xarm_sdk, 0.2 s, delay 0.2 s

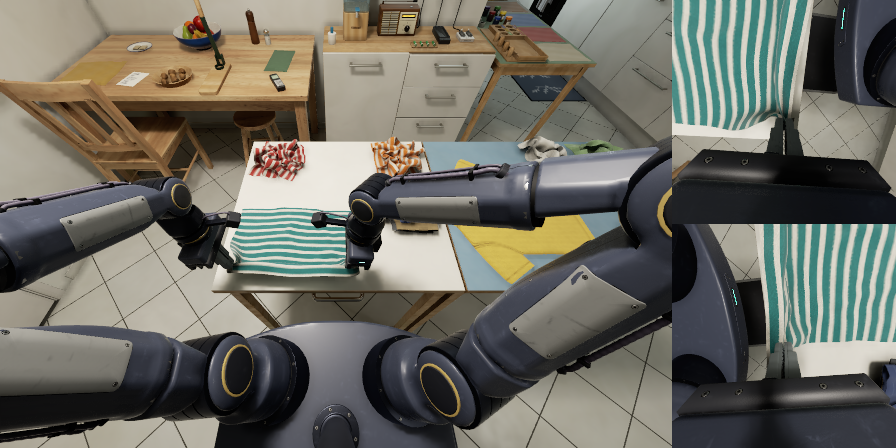R 292 -33 907, -5 14 -99, 100 0 -5, 1. L 292 259 907, -6 -14 -99, -100 0 6, 2. Base. Head 0 56. Camera 42 1 1442, 56 0 -83, 0 -100 0
right.set_servo_cartesian([291.7, -32.5, 907.2, -176.9, -8.2, 89.4])
right.set_gripper_position(10)
left.set_servo_cartesian([292.1, 259.5, 906.5, 176.7, -8.0, -89.5])
left.set_gripper_position(18)
base.move(0.0, 0.0, 0.0)
head.move(-0.1, 56.1)

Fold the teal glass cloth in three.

right.set_servo_cartesian([273.1, -32.1, 892.0, -175.2, -8.2, 89.2])
right.set_gripper_position(0)
left.set_servo_cartesian([272.4, 259.7, 892.1, 175.1, -8.0, -89.3])
left.set_gripper_position(0)
base.move(-0.2, 0.0, 0.0)
